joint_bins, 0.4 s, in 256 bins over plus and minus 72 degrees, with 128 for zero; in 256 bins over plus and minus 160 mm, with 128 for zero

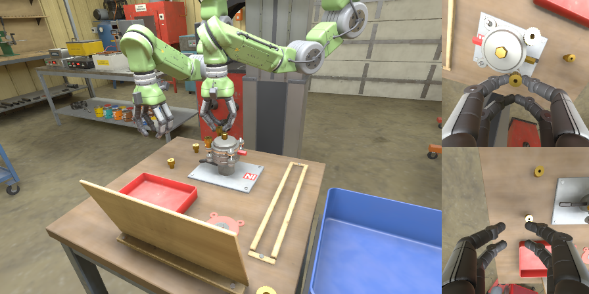R joints 3 -14 48 84 105 165 12, 452 -216 946, 0 0 -100, 0 100 0, 32, tips 18 -24 146, 18 24 147, -18 24 146, -18 -24 146. L joints -40 -27 72 68 120 148 -92, 360 -36 955, 0 0 -100, 31 -95 0, 15, tips 18 16 146, 18 -16 146, -18 -6 142, -18 5 142. Torso joints 781. Base. Camera 975 296 1251, -78 -42 -47, -45 89 -5

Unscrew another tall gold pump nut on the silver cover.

128 128 128 128 128 128 128 65 128 128 128 128 128 128 128 128 128 128 128 128 128 139 117 130 124 133 213 2 128 128 128 128 128 128 128 128 128 128 128 128 128 128 128 128
